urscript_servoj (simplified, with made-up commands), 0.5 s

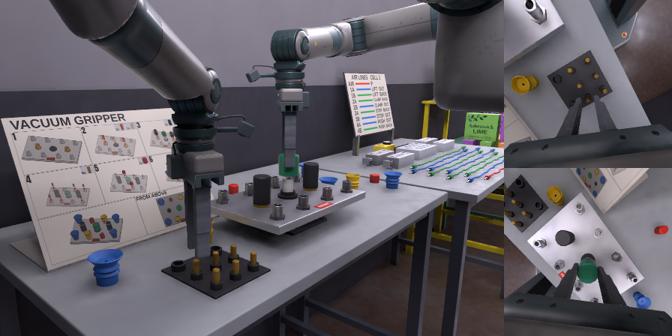R joints 86 13 -98 112 -97 83 -123, 468 31 152, -1 0 -100, 68 -73 0, 46. L joints 90 70 -123 131 66 -65 -45, 395 372 63, 0 0 -100, -93 37 0, 30. Torso joints 820. Base. Camera -118 797 340, 66 -72 -21, -74 -68 0
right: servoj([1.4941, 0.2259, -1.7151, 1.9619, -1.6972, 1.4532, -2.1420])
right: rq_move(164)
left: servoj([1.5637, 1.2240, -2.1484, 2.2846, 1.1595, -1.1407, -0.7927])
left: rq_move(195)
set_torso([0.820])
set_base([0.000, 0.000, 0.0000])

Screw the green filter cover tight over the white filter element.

right: servoj([1.4906, 0.2267, -1.7180, 1.9629, -1.7028, 1.4504, -2.1398])
right: rq_move(184)
set_base([0.000, 0.000, -0.0001])
